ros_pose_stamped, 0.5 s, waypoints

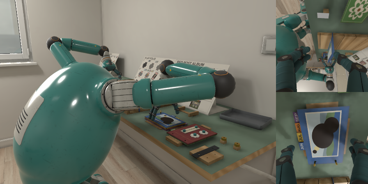R 379 -127 36, -1 1 -100, -100 5 1, 126, tips 0 -82 142, 12 81 143, -12 81 143. L 307 269 148, -3 -64 -77, 100 -4 0, 62, tips 0 40 146, 12 -39 147, -12 -39 147. Base. Camera -255 -822 378, 55 80 -24, 83 -56 0
right_pose: {position: {x: 0.3794, y: -0.1272, z: 0.0363}, orientation: {x: -0.691, y: 0.723, z: 0.007, w: 0.002}}
right_gripper: {position: 0.1261}
right_thumb: {thumb_x: 0.0000, thumb_y: -0.0820, thumb_z: 0.1418}
right_index: {index_x: 0.0115, index_y: 0.0807, index_z: 0.1429}
right_middle: {middle_x: -0.0115, middle_y: 0.0806, middle_z: 0.1430}
left_pose: {position: {x: 0.3066, y: 0.2694, z: 0.1481}, orientation: {x: 0.678, y: 0.652, z: -0.246, w: 0.235}}
left_gripper: {position: 0.0615}
left_thumb: {thumb_x: 0.0000, thumb_y: 0.0397, thumb_z: 0.1455}
left_index: {index_x: 0.0115, index_y: -0.0389, index_z: 0.1466}
left_middle: {middle_x: -0.0115, middle_y: -0.0389, middle_z: 0.1466}
base: {forward: 0.0000, left: 0.0000, turn_left: 0.000}

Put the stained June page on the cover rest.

right_pose: {position: {x: 0.3796, y: -0.1274, z: 0.0160}, orientation: {x: -0.691, y: 0.723, z: 0.007, w: 0.002}}
right_thumb: {thumb_x: 0.0000, thumb_y: -0.0819, thumb_z: 0.1419}
right_index: {index_x: 0.0115, index_y: 0.0802, index_z: 0.1435}
right_middle: {middle_x: -0.0115, middle_y: 0.0802, middle_z: 0.1436}
left_pose: {position: {x: 0.3066, y: 0.2691, z: 0.1481}, orientation: {x: 0.678, y: 0.652, z: -0.246, w: 0.235}}
left_gripper: {position: 0.0622}
left_thumb: {thumb_x: 0.0000, thumb_y: 0.0400, thumb_z: 0.1456}
left_index: {index_x: 0.0115, index_y: -0.0393, index_z: 0.1467}
left_middle: {middle_x: -0.0115, middle_y: -0.0393, middle_z: 0.1467}
base: {forward: -0.0001, left: 0.0000, turn_left: 0.000}
